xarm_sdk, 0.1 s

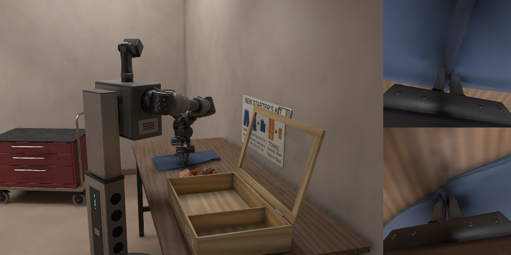R 468 19 19, 0 0 -100, -87 49 0, 12. L 564 182 20, 0 0 -100, -87 50 0, 12. Base. Camera -948 -1541 717, 67 71 -22, 73 -69 -1
right.set_servo_cartesian([467.7, 19.0, 18.6, 179.9, 0.2, -119.6])
right.set_gripper_position(93)
left.set_servo_cartesian([563.6, 182.2, 20.2, 180.0, 0.0, -119.7])
left.set_gripper_position(89)
base.move(0.0, 0.0, 0.0)

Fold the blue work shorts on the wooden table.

right.set_servo_cartesian([467.9, 18.7, 33.9, 179.8, 0.0, -119.7])
right.set_gripper_position(52)
left.set_servo_cartesian([563.0, 183.6, 34.3, 179.7, 0.0, -119.7])
left.set_gripper_position(49)
base.move(-0.1, 0.0, 0.0)
